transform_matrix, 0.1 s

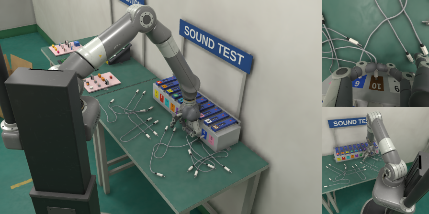R 355 -481 848, -6 -6 -100, 77 63 -9, 0, tips 0 -10 158, 30 109 169, 0 12 161, -30 109 169. Base. Camera -973 -443 1912, 82 7 -57, 9 -100 1
matrix: -0.631 0.773 -0.060 0.355 0.775 0.628 -0.063 -0.481 -0.011 -0.086 -0.996 0.848; gripper: 0.000; thumb: 0.000 -0.010 0.158; index: 0.030 0.109 0.169; middle: 0.000 0.012 0.161; ring: -0.030 0.109 0.169
base: 0.000 0.000 0.000

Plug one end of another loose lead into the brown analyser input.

matrix: -0.631 0.773 -0.060 0.356 0.775 0.628 -0.063 -0.479 -0.011 -0.086 -0.996 0.840; thumb: 0.000 -0.007 0.156; index: 0.030 0.109 0.168; middle: 0.000 0.008 0.159; ring: -0.030 0.110 0.168
